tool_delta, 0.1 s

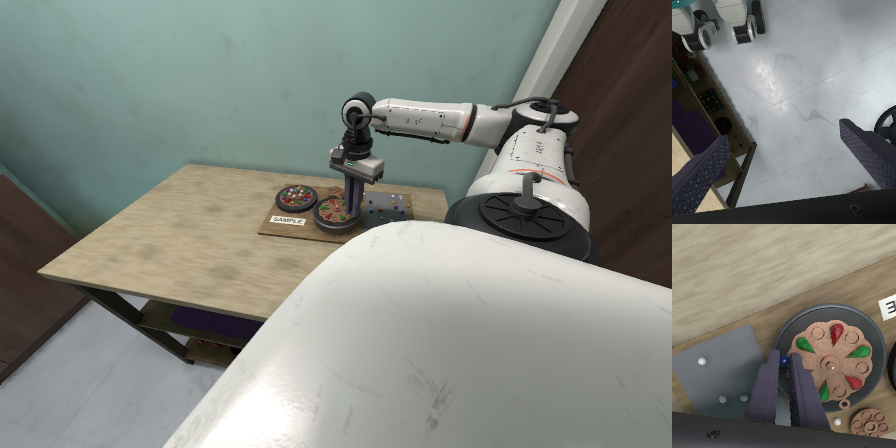R 47 402 490, 0 100 -1, -77 0 64, 12. L -453 28 -183, 0 100 0, -49 0 -87, 128. Base. Head -61 43. Camera 483, 0 68 73, 100 0 0

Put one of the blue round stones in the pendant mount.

R496515501500499499497 L500500500 B500500500
